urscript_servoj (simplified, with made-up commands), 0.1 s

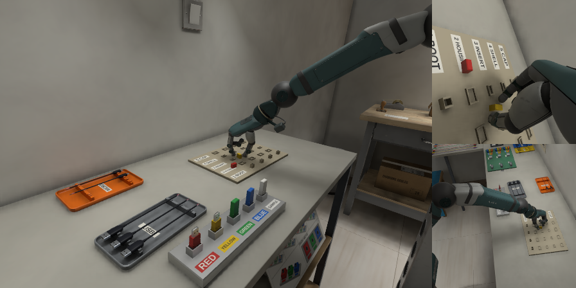R joints 75 45 82 14 -20, 236 -668 25, -19 -11 -98, 51 -86 0, 11, tips 15 28 124, 15 66 126, 6 44 74. Torso joints 517. Base. Camera 869 -266 328, -73 -58 -35, -63 77 5
servoj([1.3169, 0.7845, 1.4283, 0.2498, -0.3525])
rq_move(225)
set_thumb([0.015, 0.028, 0.124])
set_index([0.015, 0.066, 0.126])
set_middle([0.006, 0.044, 0.074])
set_torso([0.517])
set_base([0.000, 0.000, 0.0000])

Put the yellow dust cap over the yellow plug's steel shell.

rq_move(240)
set_thumb([0.015, 0.032, 0.124])
set_index([0.015, 0.061, 0.126])
